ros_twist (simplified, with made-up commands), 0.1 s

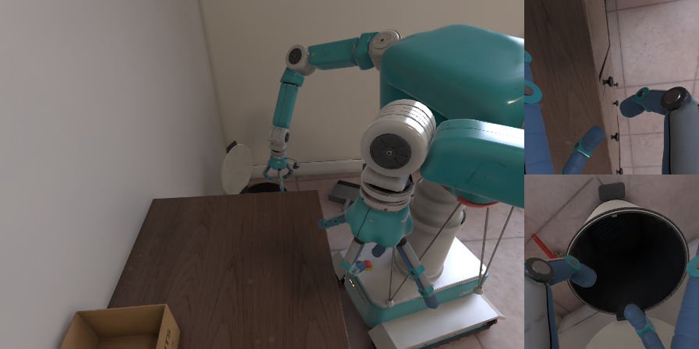R 402 -434 438, 6 -2 -100, 99 -12 6, 40, tips 0 -27 111, 96 0 109, 0 26 111, -96 0 109. L 475 332 871, 5 2 -100, -92 -40 -5, 26, tips 0 19 112, 94 0 111, 0 -20 111, -96 0 109. Camera 674 587 1278, -16 -78 -61, -96 26 -8

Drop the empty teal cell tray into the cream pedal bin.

right_twist: {linear: {x: -0.031, y: 0.031, z: 0.041}, angular: {x: 0.00, y: 0.00, z: 0.00}}
right_gripper: {position: 0.040}
right_thumb: {thumb_x: 0.000, thumb_y: 0.000, thumb_z: 0.000}
right_index: {index_x: 0.000, index_y: 0.000, index_z: 0.000}
right_middle: {middle_x: 0.000, middle_y: 0.000, middle_z: 0.000}
right_ring: {ring_x: 0.000, ring_y: 0.000, ring_z: 0.000}
left_twist: {linear: {x: 0.000, y: 0.000, z: 0.000}, angular: {x: 0.00, y: 0.00, z: 0.00}}
left_gripper: {position: 0.026}
left_thumb: {thumb_x: 0.000, thumb_y: 0.000, thumb_z: 0.000}
left_index: {index_x: 0.000, index_y: 0.000, index_z: 0.000}
left_middle: {middle_x: 0.000, middle_y: 0.000, middle_z: 0.000}
left_ring: {ring_x: 0.000, ring_y: 0.000, ring_z: 0.000}
